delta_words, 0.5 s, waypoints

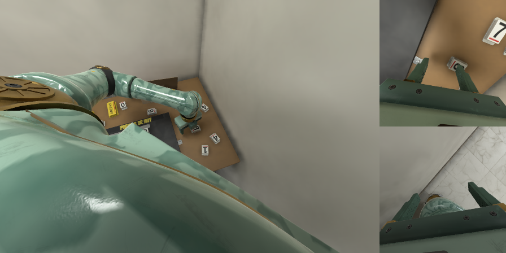R 270 853 -221, 32 92 -24, -31 -13 -94, 110. L -9 564 278, -3 100 2, 83 1 56, 63. Base. Head 32 63. Camera 1415, 0 89 45, 100 0 0

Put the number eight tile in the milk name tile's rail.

R right 0 L right 40 down 11 away 15 tipnear 2 cw 15 tipright 2 B500500500
